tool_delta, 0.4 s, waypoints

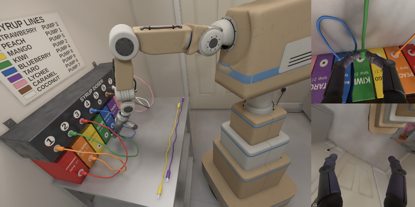R 695 323 954, 0 100 0, -97 0 -25, 126, tips 0 -74 146, 0 74 147. L -338 534 537, -57 82 8, -27 -9 -96, 7, tips 0 12 145, 0 -12 146. Base. Camera 609, -13 57 81, 98 22 0

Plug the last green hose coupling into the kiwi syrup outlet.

R500500500 L489486532507499492493t500473484i500540473 B500500500
